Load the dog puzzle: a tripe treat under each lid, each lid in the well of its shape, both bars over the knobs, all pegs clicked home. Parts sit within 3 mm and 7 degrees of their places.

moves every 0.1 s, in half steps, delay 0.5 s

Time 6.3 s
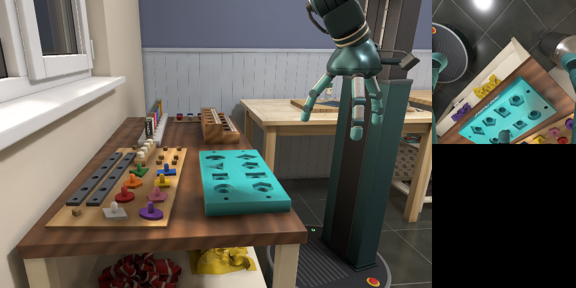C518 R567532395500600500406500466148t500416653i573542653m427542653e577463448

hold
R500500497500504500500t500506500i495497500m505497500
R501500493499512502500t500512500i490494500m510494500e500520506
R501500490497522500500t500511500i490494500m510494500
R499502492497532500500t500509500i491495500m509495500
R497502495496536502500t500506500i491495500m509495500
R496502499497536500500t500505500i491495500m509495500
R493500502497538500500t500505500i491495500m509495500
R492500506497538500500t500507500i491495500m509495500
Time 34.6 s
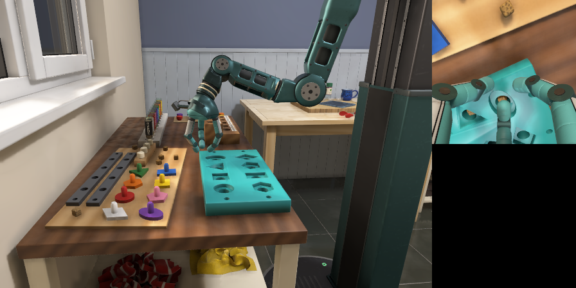C518 R487569467500600500574500567029t500477652i519511652m480511652e561523471

R451516509
R471522507500498500500
R489522504
R497514500
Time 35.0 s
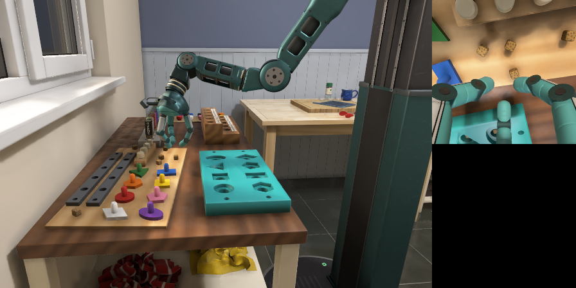C518 R465567472500600500560500580030t500477652i520512652m480512652e539511475

hold
hold
hold
R500508500500502500500
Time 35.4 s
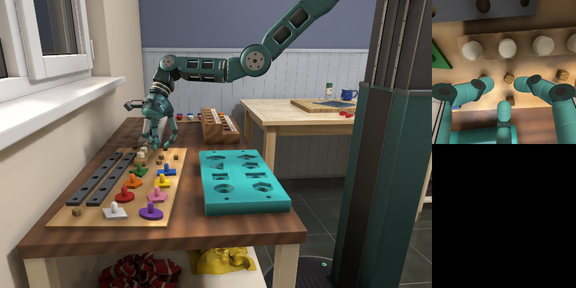C518 R457571474500600500555500583030t500477652i520512652m480512652e530504477

R500516500500506500500
R500524500
R503530500
R500528500
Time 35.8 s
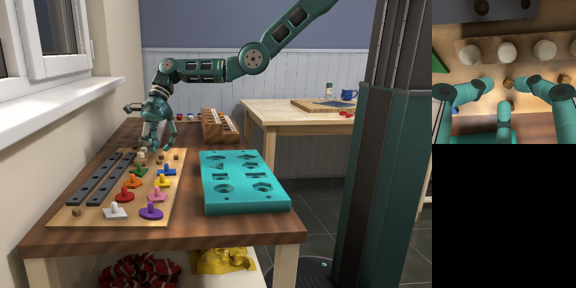C518 R456572474500600500555500583030t500477652i520512652m480512652e530504477

R500522500
hold
R500502500
hold
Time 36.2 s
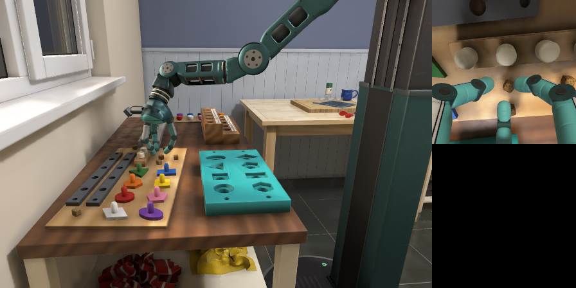C518 R456576474500600500557500582030t500477652i520512652m480512652e530503477

hold
Rt500505500i496498500m505497500
Rt500510500i491495500m509495500
Rt500503499i497498499m504498499
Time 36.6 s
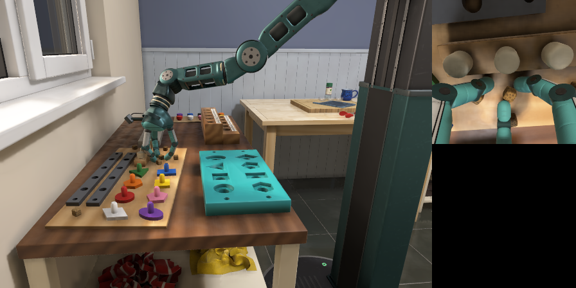C518 R456580474500600500557500582030t500477652i520512652m480512652e529502477

Rt500501500i499500500m501499500
Rt500501500i500500501m501500500
Rt500504499i495497499m505497498
Rt500507497i491495496m510494496
Rt500508496i489493494m511493494
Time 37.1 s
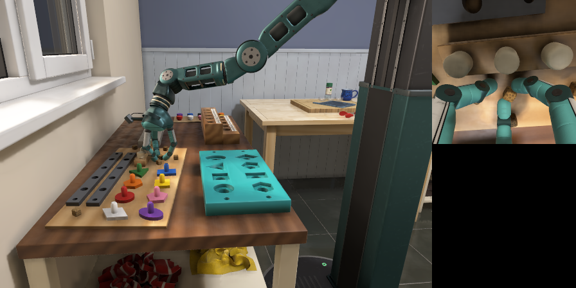C518 R456580474500600500557500582017t500484652i515509652m485508653e529502477

hold
Rt500503499
hold
hold
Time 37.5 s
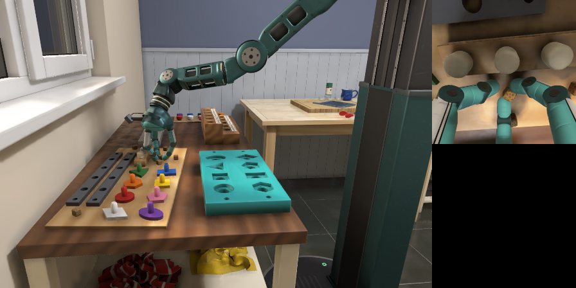C518 R456580474500600500557500582015t500485652i515509652m486508652e529502477

R500494500
R500484500
R503468500
R508448496
R523444491500498500500
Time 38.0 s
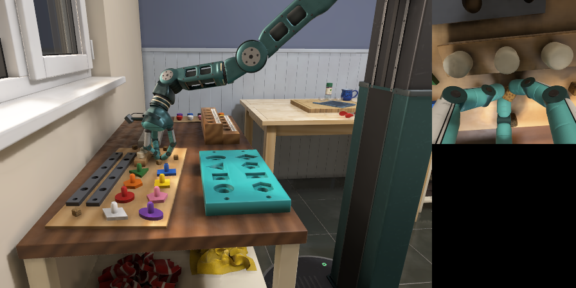C518 R456580474500600500557500582009t500492649i514508652m488507651e529502477

R545458480500492500500
R567478473501482498500
R582492467501474498500
R592500462500470500500
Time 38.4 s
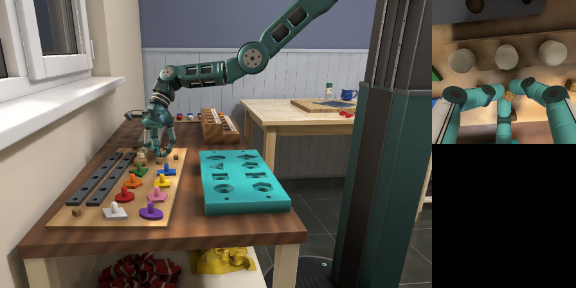C518 R457575474500600500557500582009t500492649i514508652m488507651e532505477

R599502460498470499500
R600504459498470499500
R600504459501472498500
R600504459501472498500
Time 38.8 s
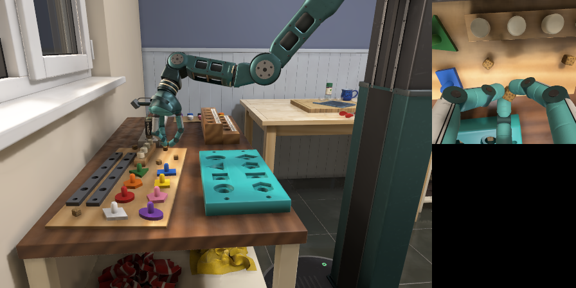C518 R468567469499600500549500587009t500492649i514508652m488507651e544515473

R600504459500472497500
R599504460498472499500
R599504460498472499500
R592504462498472499500
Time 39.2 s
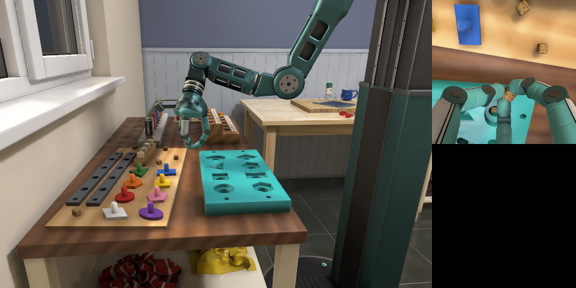C518 R489567461499600500529500596009t500492649i514508652m488507651e561523469

R580504468500476497500
R559502476501484498500
R537502484500490500500
R519502493498494499500
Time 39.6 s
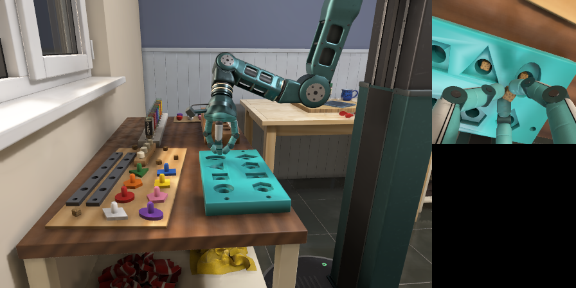C518 R508568453499600500511500599009t500492649i514508652m488507651e575526467

hold
R501500498
hold
R500500500
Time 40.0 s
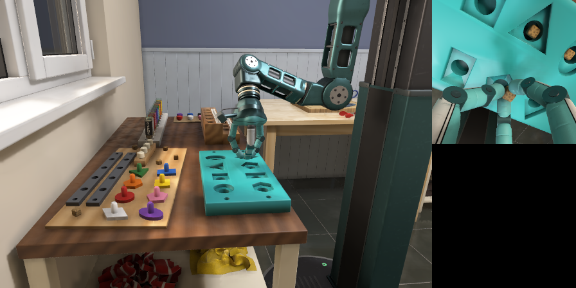C518 R526569445499600501493499600009t500492649i514508652m488507651e590528467

R500504500
R501510498
R501514498
R500514497
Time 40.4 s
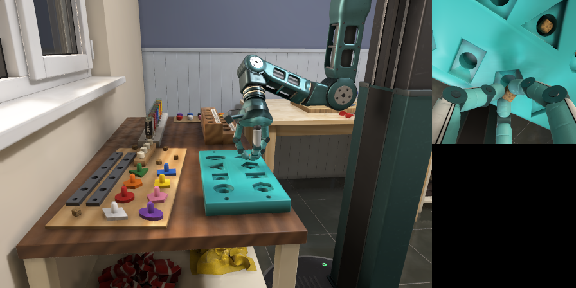C518 R528569444499600500491500600009t500492649i514508652m488507651e590528467

R500510497
hold
hold
R500500500
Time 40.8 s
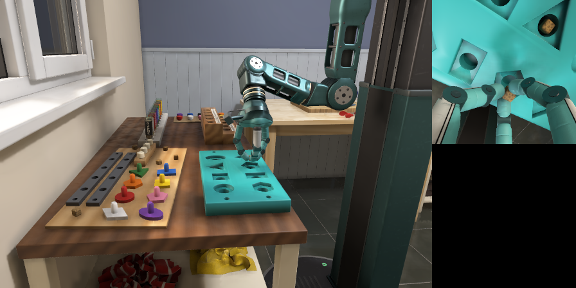C518 R528570444500600500491500600009t500492649i514508652m488507651e591528467

hold
Rt500499501i492495496m508496496
R500502500t500493502i497499498m502499498
Rt500487503i504502500m495503500
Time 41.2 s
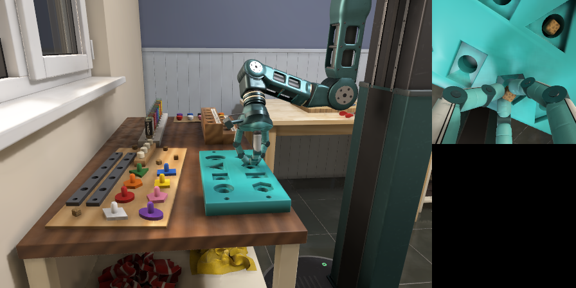C518 R528572444500600500491500600009t500492649i514508652m488507651e591528467

R500502500t500487503i506504501m492504501
R500502500i506504501m492504501
R500504500m495503501
R499498502i502501500m498501500
R493490505
R481486513500502500500m501500500
R467490527500506500500
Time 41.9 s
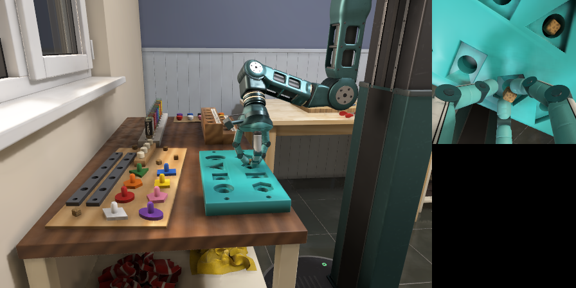C518 R528572444500600500491500600025t500479652i518510652m482510652e591528467

R453494537500514500500
R444496542500524500500
R435498550500530500500
R424498559500532500500
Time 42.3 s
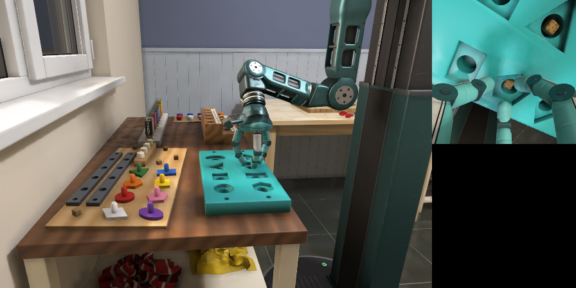C518 R528572444500600500491500600031t500477653i521512652m479512652e591528467

R418498564502532501500
R416500565502530501500
R418500564502530501500
R418498564500530500500
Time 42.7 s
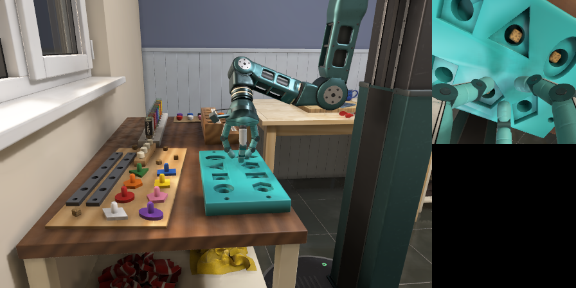C518 R517570453500600499504501600030t500477653i521512652m480512652e580527467

R418498564500530500500
R416498565502530501500
R418500564502530501500
R417500561502530501500
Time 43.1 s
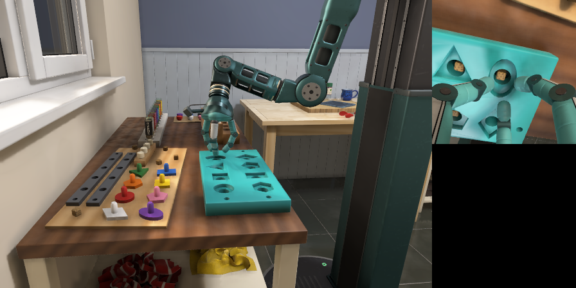C518 R499570467500600500528500596030t500477653i521512652m480512652e566524472

R427500556502532501500
R441500545500534503500
R455502535500526503500
R461504530502512501500
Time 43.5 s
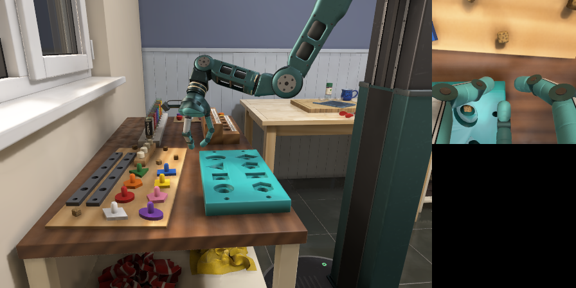C518 R481570481500600500549500587030t500477653i521512652m480512652e550518478

R465508526
R475512518
R487510510
hold
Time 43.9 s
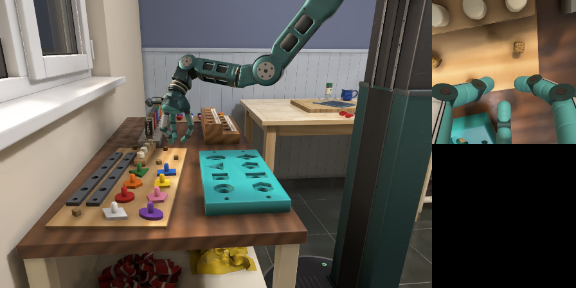C518 R466570492500600499568500573030t500477653i521512652m480512652e540510484

hold
hold
hold
R500508500500498500500
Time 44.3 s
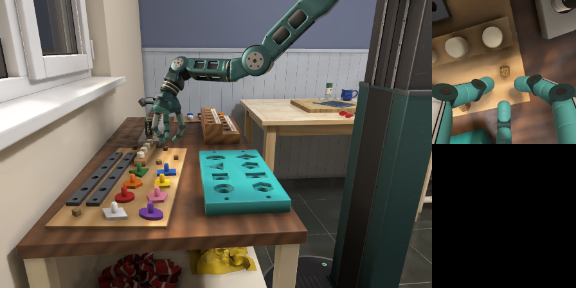C518 R460572497500600500570500571030t500477653i521512652m480512652e533504487

R500516500500496500500
R500524500
R500530500
R500528500
